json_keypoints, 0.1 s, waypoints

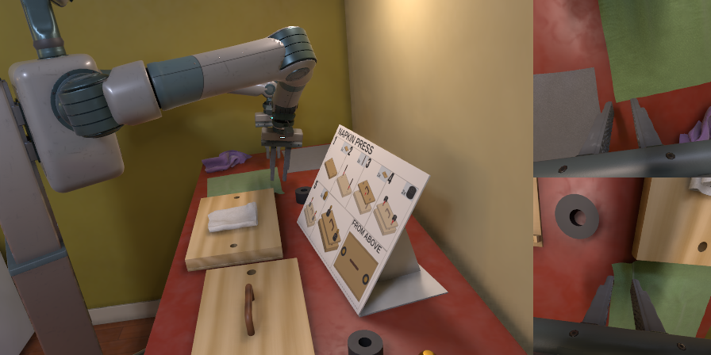R 614 -28 58, -10 20 -97, -84 51 19, 30. L 733 179 56, -9 5 -99, -85 51 10, 30. Base. Camera -73 -1126 565, 47 80 -36, 83 -54 -14
{"right": {"points": [625.9, -51.7, 174.6, 634.6, -40.2, 52.9, 592.9, -14.8, 62.5]}, "left": {"points": [743.7, 173.1, 175.8, 711.6, 191.7, 59.0, 754.2, 166.2, 53.9]}, "base": [0.0, 0.0, 0.000]}

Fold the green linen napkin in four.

{"right": {"points": [621.2, -46.4, 188.7, 631.5, -38.9, 66.8, 589.4, -13.6, 75.0]}, "left": {"points": [738.8, 175.8, 190.9, 708.6, 193.9, 73.5, 751.3, 168.5, 69.2]}}
